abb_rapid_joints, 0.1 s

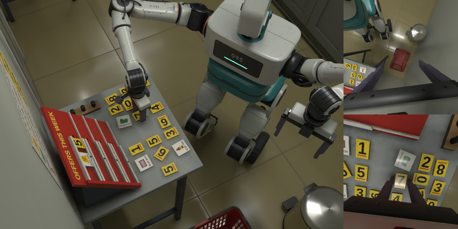R joints 116 50 -118 106 -76 78 76, 447 -251 13, 0 0 -100, -43 -90 0, 48. L joints -12 136 38 87 -44 107 -155, 376 339 311, 0 0 -100, 0 100 0, 128. Torso joints 221. Camera 1073 293 1464, -42 -26 -87, -56 83 2
T_ROB_R: MoveAbsJ [115.6,50.0,-118.2,106.2,-76.4,78.2,76.0], vmax, fine, tool0;
T_ROB_R: g_MoveTo 47.7;
T_ROB_L: MoveAbsJ [-12.2,136.1,38.2,87.0,-43.8,106.9,-154.7], vmax, fine, tool0;
T_ROB_L: g_MoveTo 128.0;
Set_torso [221.1];

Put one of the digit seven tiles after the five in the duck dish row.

T_ROB_R: MoveAbsJ [115.5,50.0,-118.2,106.2,-76.5,78.1,76.0], vmax, fine, tool0;
T_ROB_R: g_MoveTo 7.7;
